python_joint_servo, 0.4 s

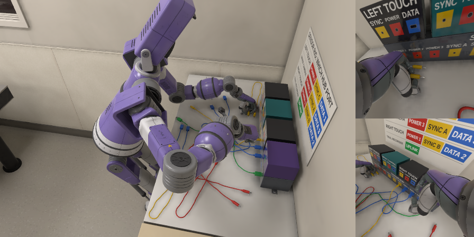R joints 137 74 -123 132 -119 43 -106, 448 -180 188, 1 34 -94, 100 6 4, 12, tips 17 28 107, 17 66 108, 7 43 74, -10 40 66. L joints 43 13 -9 90 19 -68 25, 584 161 -2, 6 -32 -94, -99 -17 0, 10, tips 17 -29 106, 17 -65 108, 6 -44 74, -10 -40 66. Torso joints 466. Base. Camera 145 -925 1041, 3 72 -69, 100 -6 -3
right.servo_j([2.392, 1.286, -2.146, 2.300, -2.085, 0.758, -1.856])
right.gripper.move(0.012)
right.move_thumb(0.017, 0.028, 0.107)
right.move_index(0.017, 0.066, 0.108)
right.move_middle(0.007, 0.043, 0.074)
right.move_ring(-0.010, 0.040, 0.066)
left.servo_j([0.745, 0.222, -0.153, 1.576, 0.335, -1.190, 0.438])
left.gripper.move(0.010)
left.move_thumb(0.017, -0.029, 0.106)
left.move_index(0.017, -0.065, 0.108)
left.move_middle(0.006, -0.044, 0.074)
left.move_ring(-0.010, -0.040, 0.066)
torso.move(0.466)
base.move(0.000, 0.000, 0.000)

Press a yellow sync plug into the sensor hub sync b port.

left.servo_j([0.748, 0.220, -0.154, 1.567, 0.335, -1.184, 0.436])
left.gripper.move(0.003)
left.move_thumb(0.017, -0.034, 0.106)
left.move_index(0.019, -0.058, 0.108)
left.move_middle(0.006, -0.044, 0.075)
